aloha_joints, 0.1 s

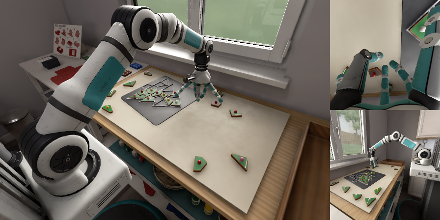R joints 0 51 68 -3 68 -21, 700 -13 83, -13 -5 -99, 92 38 -14, 25, tips 0 -21 147, 112 -36 130, 12 16 147, -12 17 147, -112 -37 130. Torso joints 624. Base. Camera 47 -381 613, 56 53 -63, 64 -76 -7
[0.002, 0.899, 1.190, -0.053, 1.183, -0.369, 0.16, 0.000, -0.021, 0.147, 0.112, -0.036, 0.130, 0.012, 0.016, 0.147, -0.012, 0.017, 0.147, -0.112, -0.037, 0.130, 0.624, 0.000, 0.000, 0.000]

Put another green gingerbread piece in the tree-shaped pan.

[0.096, 0.963, 1.075, -0.060, 1.215, -0.464, 0.16, 0.000, -0.021, 0.146, 0.112, -0.036, 0.129, 0.012, 0.016, 0.147, -0.012, 0.017, 0.147, -0.112, -0.037, 0.129, 0.624, 0.000, 0.000, 0.000]
